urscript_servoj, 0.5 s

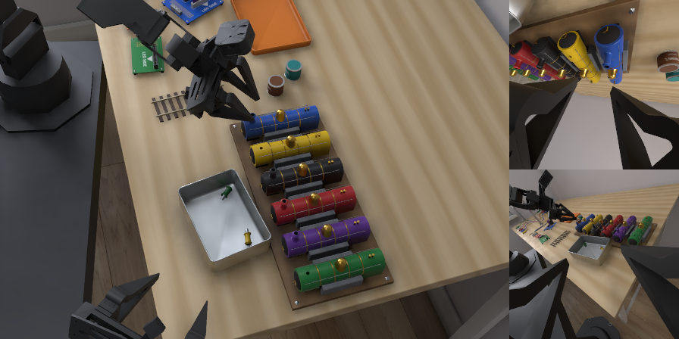R joints 56 -3 121 -16 -8 -162, 334 -54 167, 49 79 -36, 83 -55 -6, 66. L joints 30 -7 126 -38 18 45, 455 292 102, 72 -18 -67, 28 96 4, 42. Camera 373 -317 836, 9 55 -83, 100 -8 5
servoj([0.9741, -0.0510, 2.1190, -0.2707, -0.1364, -2.8187]) # right
rq_move(0) # right
servoj([0.5158, -0.1180, 2.1935, -0.6701, 0.3203, 0.7787]) # left
rq_move(92) # left

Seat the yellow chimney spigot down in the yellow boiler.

servoj([0.7203, 0.0914, 1.7915, -0.3944, 0.8074, 0.0130]) # left
